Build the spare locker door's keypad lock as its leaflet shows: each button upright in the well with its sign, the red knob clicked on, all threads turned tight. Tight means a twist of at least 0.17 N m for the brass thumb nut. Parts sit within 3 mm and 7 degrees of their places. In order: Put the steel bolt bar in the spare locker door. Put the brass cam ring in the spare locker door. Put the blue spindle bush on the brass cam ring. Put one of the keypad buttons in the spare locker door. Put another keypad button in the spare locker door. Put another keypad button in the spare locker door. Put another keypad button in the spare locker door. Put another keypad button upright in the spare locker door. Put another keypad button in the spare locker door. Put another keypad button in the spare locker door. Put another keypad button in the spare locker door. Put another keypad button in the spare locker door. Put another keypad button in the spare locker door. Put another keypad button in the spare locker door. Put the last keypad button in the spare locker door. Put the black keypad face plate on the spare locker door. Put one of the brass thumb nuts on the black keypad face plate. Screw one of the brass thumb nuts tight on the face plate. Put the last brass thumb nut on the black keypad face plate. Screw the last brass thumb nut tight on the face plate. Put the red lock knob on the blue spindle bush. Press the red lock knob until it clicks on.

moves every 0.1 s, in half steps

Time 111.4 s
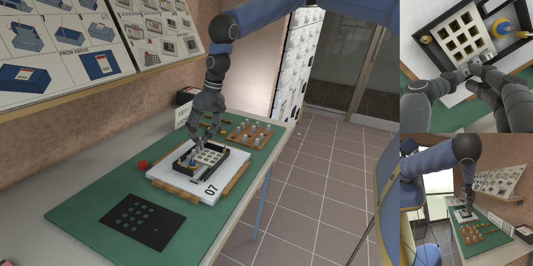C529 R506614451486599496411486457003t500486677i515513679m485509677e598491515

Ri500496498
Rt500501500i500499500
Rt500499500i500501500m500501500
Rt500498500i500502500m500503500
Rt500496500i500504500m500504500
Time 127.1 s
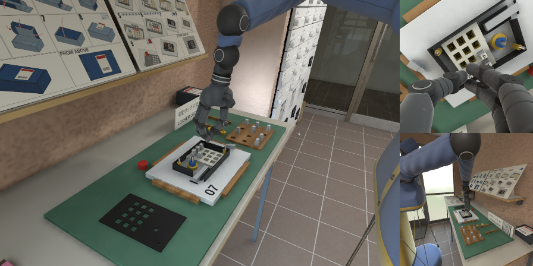C529 R511608446487599497411486457000t500491677i515508678m485507678e599486514

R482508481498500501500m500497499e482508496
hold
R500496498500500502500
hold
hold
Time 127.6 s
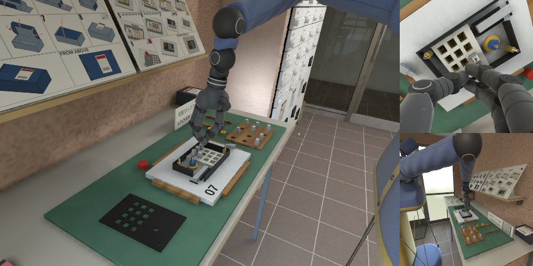C529 R509609443486599496411485457000t500492676i515507678m485506678e596486514

R507498504500496498500t500499500i500501500m500501500
R521498513503490497500t500494500i500507500m500507500
R542498531506480493500t500489501i500512500m500512500
R561500547507470489500t500489501i500511501m500512501
R566502553507466487500e551494512
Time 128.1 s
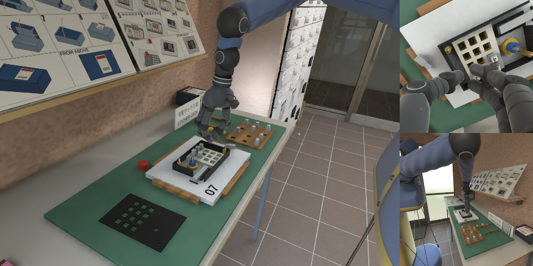C529 R517610450491600497417491444011t500483676i515516678m485516678e603486516

R559504545505470489500m500504500e543494508
R549510536504474491500e534500506
R542518531504478491500t500499500i500501500
R526520521504486493500
R511518507
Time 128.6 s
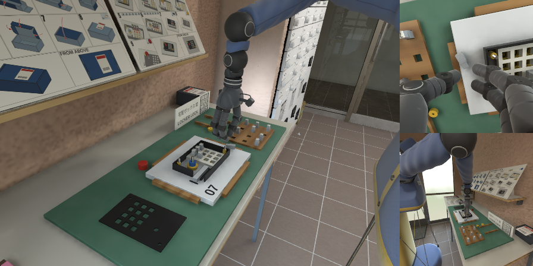C529 R530614461500600500432499427018t500479677i515519678m485519678e611486517

R502512499
R500504498
hold
hold
hold
hold
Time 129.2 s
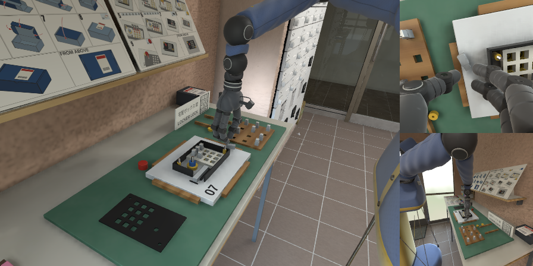C529 R530616461500600500432500427018t500479677i515519678m485519678e611487517

R501506496t500502500i500498500m500499500
R503514495500502500500t500503499i500497499m500498499
R503518497t500502499i500498499
R501518496t500501500i500500499m500499500
R501516496t500499501i500501501
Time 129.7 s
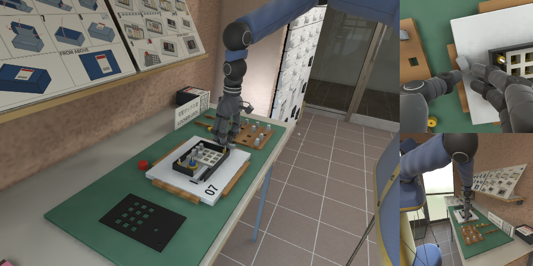C529 R530621461500600500431500428014t500481676i515517677m485518677e610490518

R501510496i500501501
R500504498
hold
Ri500503501
Rt500505500i500498501m500497501
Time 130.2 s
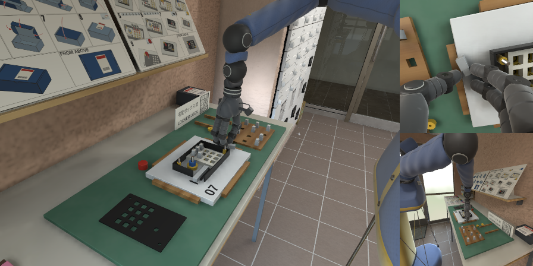C529 R530622461500600499431500428014t500480677i515515678m485518678e610491518

Rt500506500i500497501m500496501
Rt500506499i500496500m500495500
Rt500506500i500495500m500494500
Rt500501500i500499500m500494500
Rm500494500
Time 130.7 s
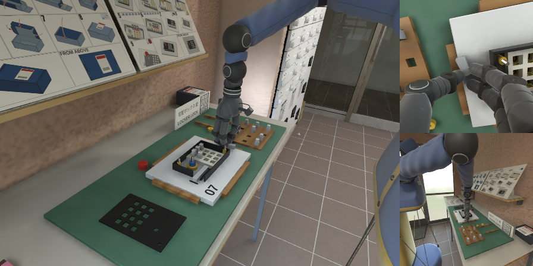C529 R530622461500600500431500428004t500485678i515513679m485510679e609491518

R501498496t500504498i500497499m500499499
Rt500506498i500496499m500500499
Rm500500499
hold
Rt500504499
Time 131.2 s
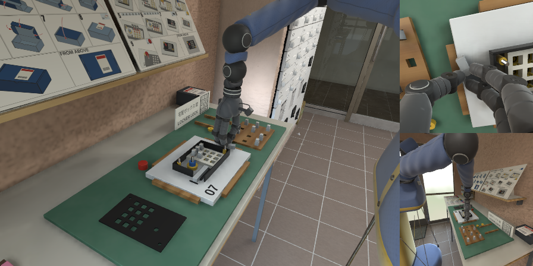C529 R530622461500600500431500428002t500487677i515514679m485509677e609491518

hold
hold
R500492498
R500484498
R501476496
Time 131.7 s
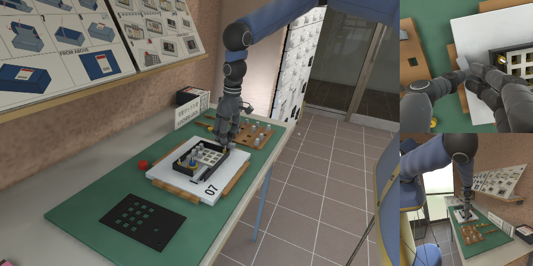C529 R530620461500600500431500427002t500487677i515514679m485509677e610490518

R501472496e510486500
R500476498e508486500
R500482498500502500500
hold
hold
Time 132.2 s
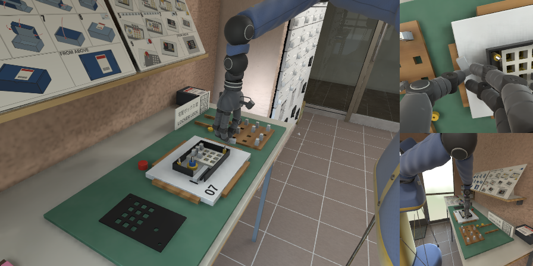C529 R530616461500600500431500428002t500487677i515514679m485509677e611487517

R500496498
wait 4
R502498499t500503499i500494498
hold
hold
hold
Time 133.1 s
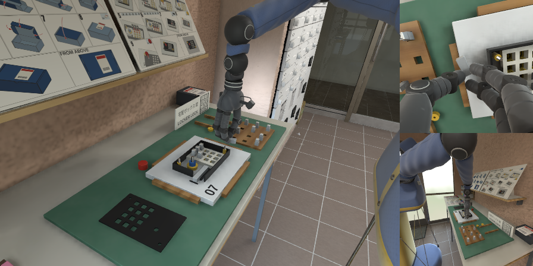C529 R531616461500600500431500428002t500487677i515514679m485509677e611487518

R499486498501498506500
R498476500501498515500
R497474503499496529500
R495480505500492543500
R494486507501492549500
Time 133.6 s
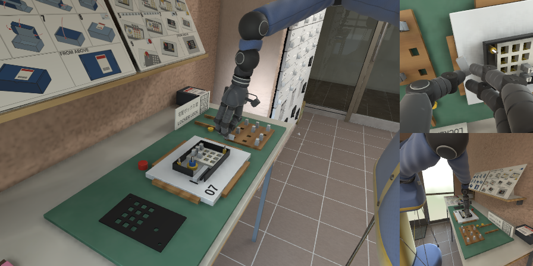C529 R529611462480598500435486426002t500487677i515514679m485509677e629491520

R492490506500494551500e660558503
R488492505502494552500e656558494
R488494505504492552500e658566484
R490498506504494550500e652570475
R494500507502494550500e641564470
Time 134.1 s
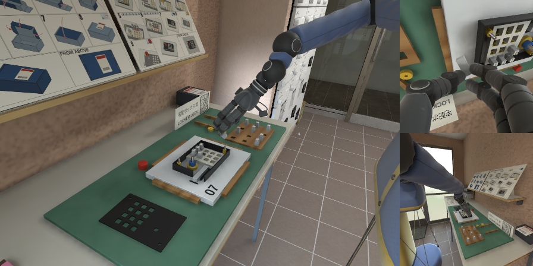C529 R525610464439579499452462421002t500487677i515514679m485509677e666506519

R494498509503494548500
R492500508503496546500
R492502508503496546500
R492506508504496544500
R492508508506498543500
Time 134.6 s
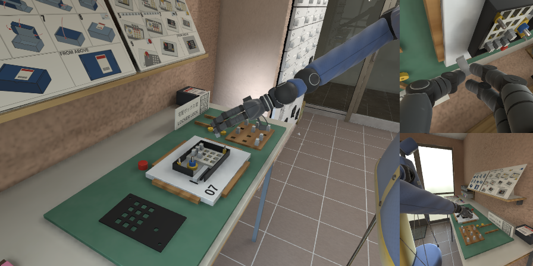C529 R522610466413550498473449418002t500487677i515514679m485509677e683516514

R494514507505498540500
R495518505504498536500
R497520503505500524500
R500518498
hold
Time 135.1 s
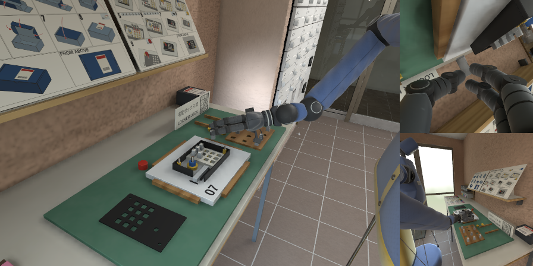C529 R520615468404528498486447416002t500487677i515514679m485509677e676523516

R501500496
hold
hold
hold
hold
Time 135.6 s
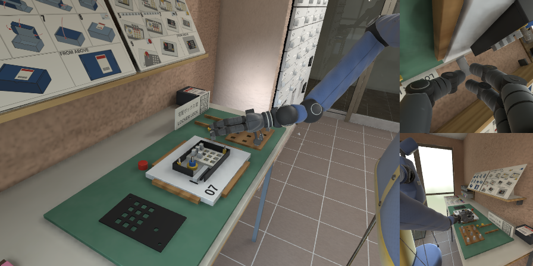C529 R520615468404528498487447416002t500487677i515514679m485509677e675524516

R501504496
R501510496e500512498
R500512498e503516497
R502510499t500502499i500496498e505512497
Rt500501500i500499500
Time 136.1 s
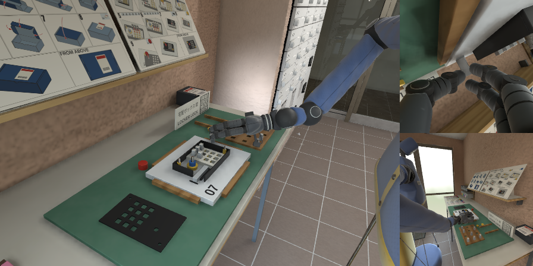C529 R520618468404528498487447416002t500487677i515514679m485509677e675526515

R500498498t500499500i500501500m500501500
Rt500498500i500502500m500503500
Rt500496500i500503500m500504500
Rt500495500i500504500m500505500
Rt500491499i500507499m500510500
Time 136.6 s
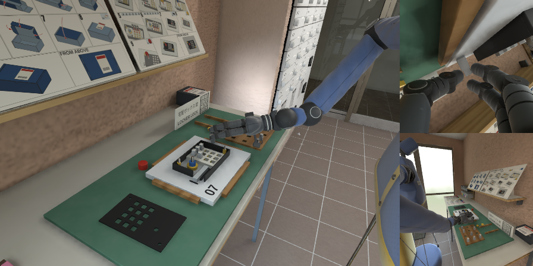C529 R520618468404528498487447416010t500483678i515517680m485512677e675526515

Rt500493499i500505499m500509501
Rt500496499
hold
hold
hold
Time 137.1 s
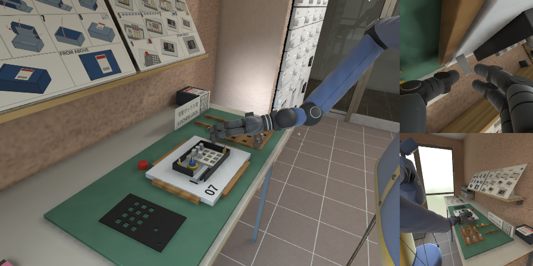C529 R520618468404528498487447416022t500477676i515522679m485521678e675526515

hold
R501482496
R499466496499500498500t500503500i500496499m500498500e531492491
R497452495497500485500t500502499i500497499m500498499e550474487
R497448497499498471500t500503500i500497500m500498500
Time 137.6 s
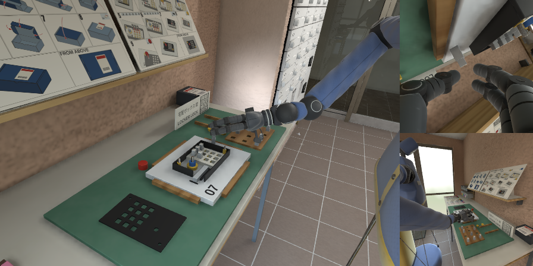C529 R520613468405532498484447417019t500478676i515520678m485520678e681524514

R497458497499498463500i500498500m500498500
R497476497498498458500t500501500m500498500
R494486499498498456500m500499500
R494488499498498456500
R494490499498498456500
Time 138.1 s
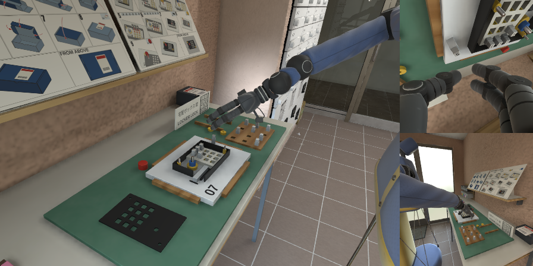C529 R519607468422563496467454417016t500480676i515518678m485518678e680516515

R494492499498500456500t500500501
R492494498498500450500
R490494500497500444500
R488496499497500442500i500501500e339464521
R488500497499500444500e343462512
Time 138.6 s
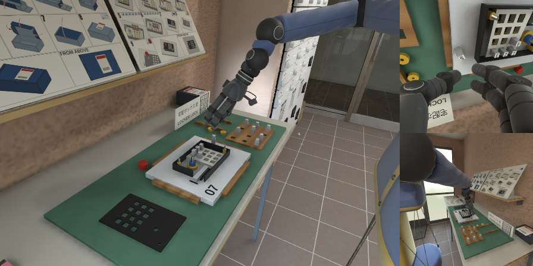C529 R518607468457590493451471418016t500480677i515518678m485518678e649507521

R491508494498500448500e346456500
R493514496499500452500e358460493
R495518497500500467500e401478493
R499520496500500484500
R503516497
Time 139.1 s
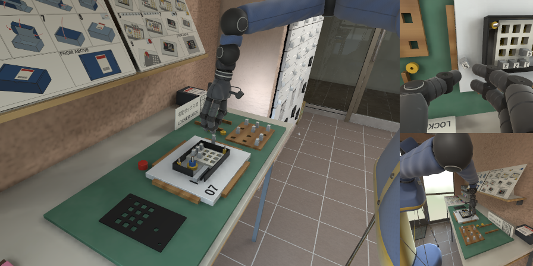C529 R517611468489599492443487419016t500480677i515519678m485518678e621499520

R501506496
hold
hold
hold
hold
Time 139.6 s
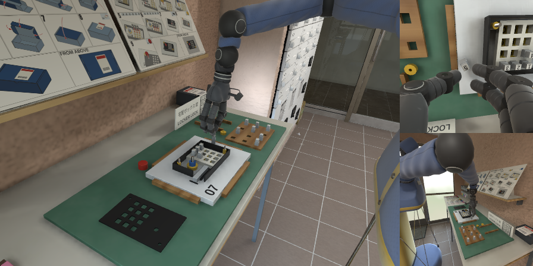C529 R517612468489599492444487418016t500480677i515519678m485518678e619500520

R503502497502506500500t500501500
R505508497502512500500t500504498i500498499m500498499
R503512497500512500500t500502500i500498500m500499500
R502514499500510500500t500503499i500498500m500498500
R502514499500506500500i500499500m500499500
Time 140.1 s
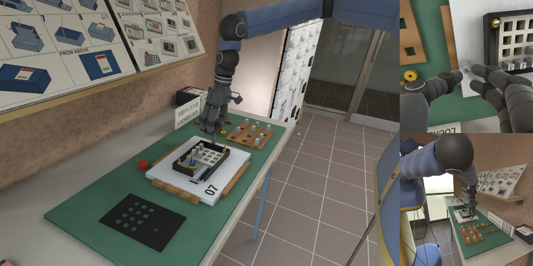C529 R518615468489599493437488423012t500483676i515517678m485517678e620502520

R503512497t500499500
R501506496
hold
hold
Rt500503500i500497500m500497500
Rt500504500i500496500m500496500
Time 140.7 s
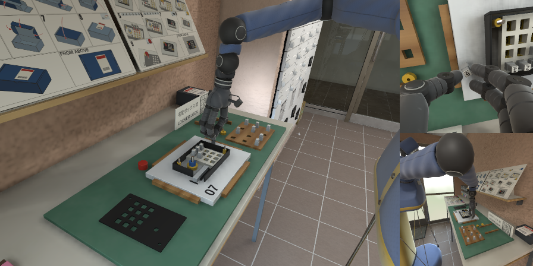C529 R518617468489599493436488424011t500482676i515516678m485516678e619503521

hold
Rt500504500i500496500m500496500
Rt500499500i500501500m500496500
Rm500496500
Rm500496500
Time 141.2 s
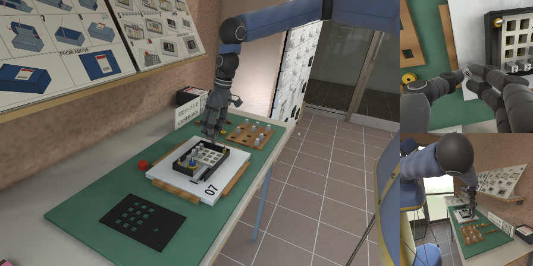C529 R518617468489599493436488424006t500485676i515515678m485510678e619503521

Rt500503499i500497499m500500499
Rt500504499
Rt500502500i500497500m500498500
Ri500499500m500500501
Rt500501499i500498499m500499500
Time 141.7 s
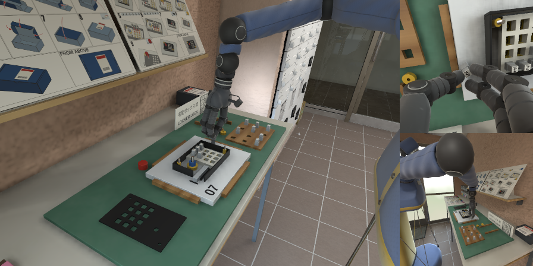C529 R518617468489599493436488424003t500486676i515514678m485508678e619503521

Rt500503499i500497499m500498500
R500494498
R500482498
R501466496500502500500
R497438487500506500500
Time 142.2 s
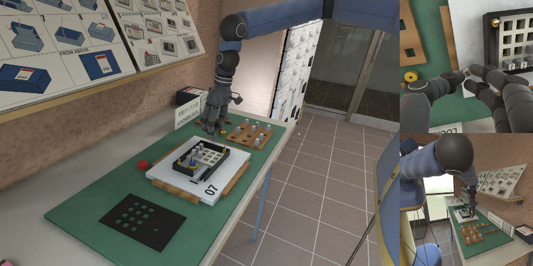C529 R518614468489599493436487424002t500486676i515514678m485506678e620501521

R492420473500512500500e497462497
R481426442500526500500e465464492
R469450413498540500500e432458484
R465490403496544499500e416462480
R469524413496542501500e422492481
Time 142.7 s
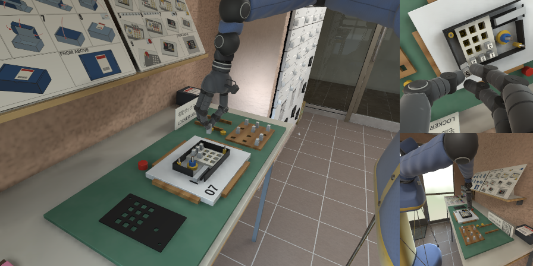C529 R512600451487599496418486445002t500486676i515514678m485506678e607490517

R481544440498528501500
R493550470498514501500
R500540490
R501524496
R501510496500500500500
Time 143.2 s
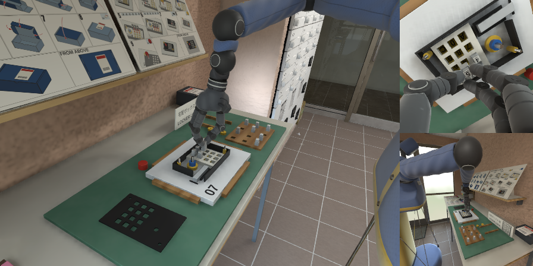C529 R509611443485599496411485457002t500486676i515514678m485506678e598496515

hold
hold
hold
R503498497
R501500494
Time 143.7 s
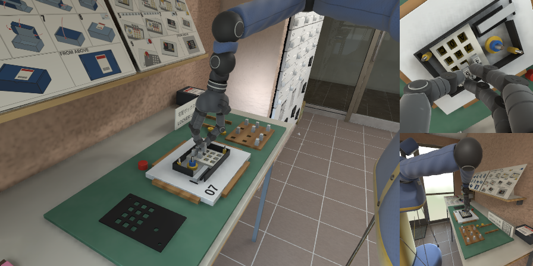C529 R509612443486599496411485457002t500486676i515514678m485506678e597496515

R501500494
R501502496
R501502496
R501502496
R500504498
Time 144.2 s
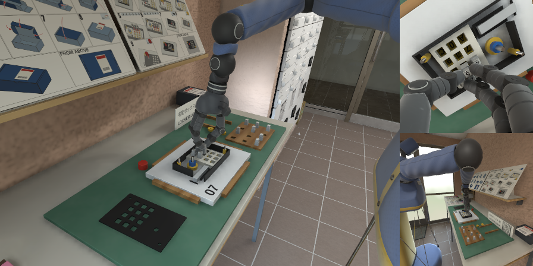C529 R509613443485599496411485457002t500486676i515514678m485506678e597497515

R500506498
hold
hold
hold
Rt500501500i500498500
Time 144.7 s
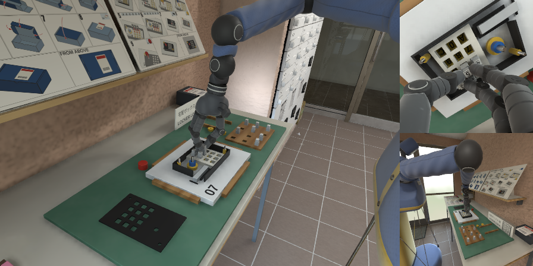C529 R509614443485599496411485457002t500486676i515514678m485506678e597498515

Rt500499500i500499500
Rt500498500i500502500m500502500
Rt500497500i500503500m500503500
Rt500497500i500504500m500504500
Rt500498500
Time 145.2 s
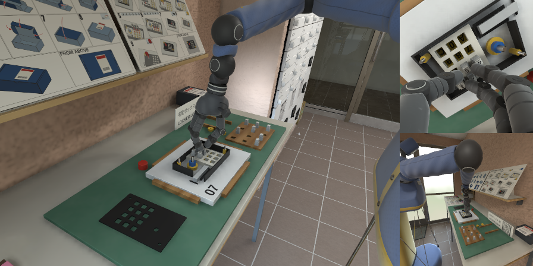C529 R509614443485599496411485457008t500483676i515517678m485509677e597498515

Rt500500499i500503500m500502500
Rt500501500i500503500
Ri500503500
hold
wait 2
Ri500502501
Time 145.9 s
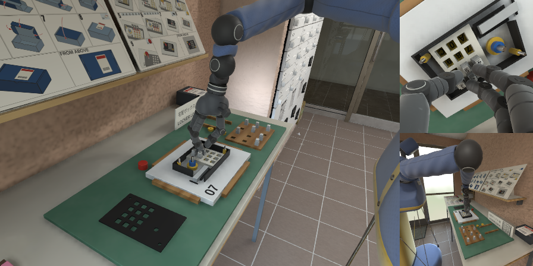C529 R509614443485599496411485457009t500483676i515519678m485510677e597498515

hold
R502490499
R502478499e512486503
R510466511t500497500m500508500
R522458530i500499500
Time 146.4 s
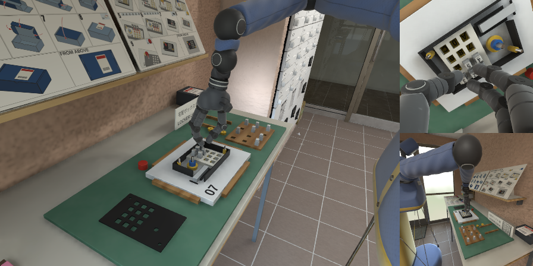C529 R510609445485599496411485457012t500482676i515520678m485514677e599495516

R535464552m500507501
R547478569e592498518
R554490583502498499500t500499500e601504518
R559496588i500499500e609512516
R561496591e613512510
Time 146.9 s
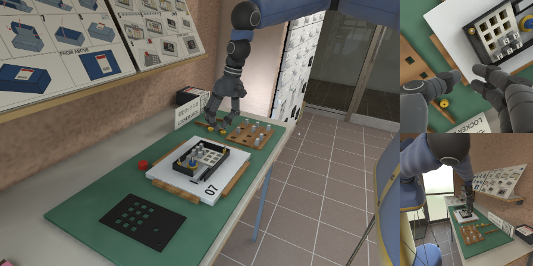C529 R524605466486599496411486456016t500480676i515519678m485518678e624494520

R562496593e614518507
R562498593502498499500e608518503
R562500593e601518497
R562498593e596516492
R560496594502500499500
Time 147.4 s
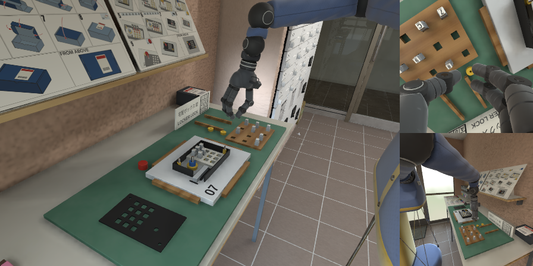C529 R541605493486599497412486455016t500480676i515519678m485518678e653498520

R560496592
R561498591502498499500
R556508583
R548522573504500499500e550514489
R535534552
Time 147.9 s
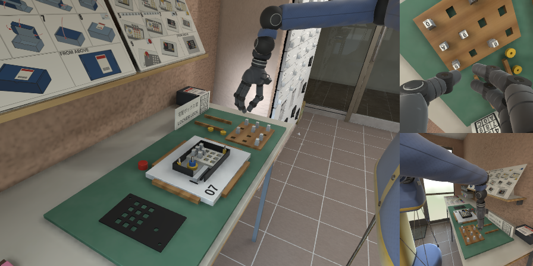C529 R556609516487599497412487454016t500480676i515518678m485518678e673504517

R520540527
R508536510
R504526501
R501512496
R501502496
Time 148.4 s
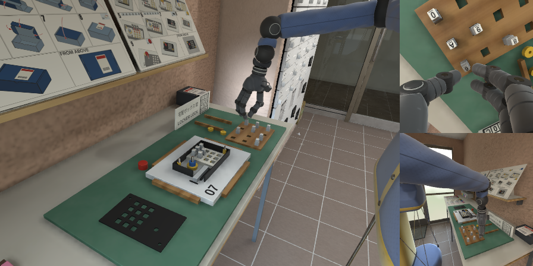C529 R558617519487599498412488454016t500480676i515518678m485518678e674506517

hold
hold
R501508496i500499500m500499500
R501518496t500503499i500497499m500497499
R501518496t500502500i500498500m500498500
R499514498t500503499i500498499m500498499
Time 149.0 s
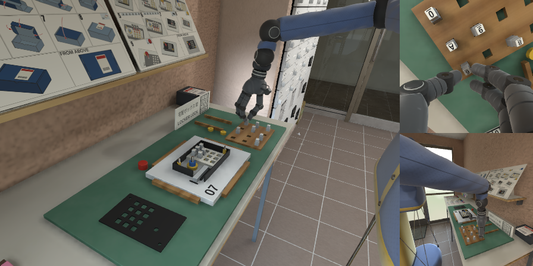C529 R558620519487599498412488454013t500482676i515517678m485517678e673507517

Rt500499500i500501500m500501500
Rt500500501i500501500m500501500
Rt500503501i500497501m500497501
Ri500496500
Rt500505500i500495500m500495500
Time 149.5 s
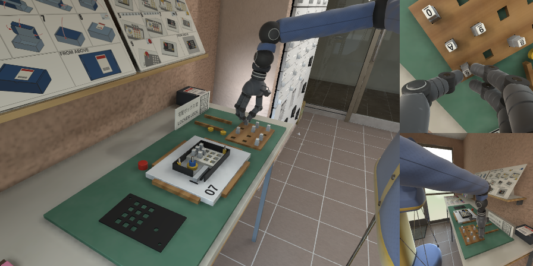C529 R558622519487599498412488454008t500484677i515515678m485515679e673507517

Rt500506500i500494500m500494500
Rt500501500i500499500m500494500
Rm500494499
Rt500504498i500495498m500499499
Ri500495498
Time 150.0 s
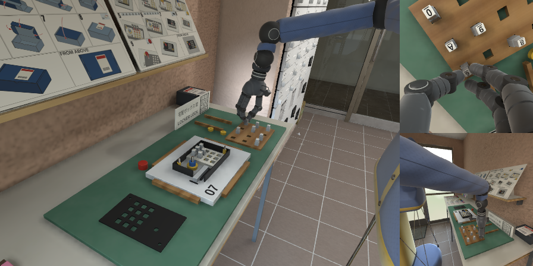C529 R558622519487599498412488454003t500486677i515514679m485507678e673507517

Rt500505498m500501499
hold
hold
R501484496
R499468496
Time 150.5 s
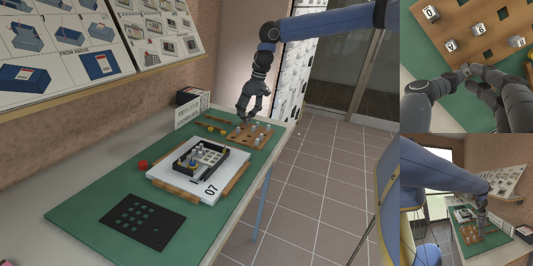C529 R558621519487599498412488454002t500487677i515514679m485508677e673507517

R496444491
R489424479
R473418457e483476504
R458428434498500500500e459472509
R446448415e444472511
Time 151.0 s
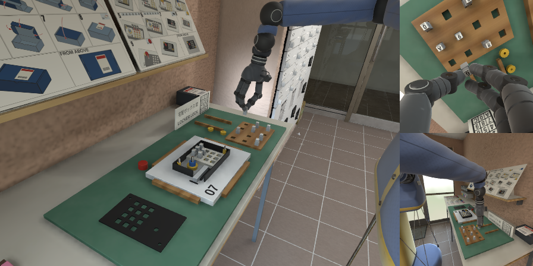C529 R552603510486599498412487454002t500487677i515514679m485508677e670502517

R440470406498502500500e433474513
R438484405
R439494403
R439498401498500501500
R439498401498502501500e411480503
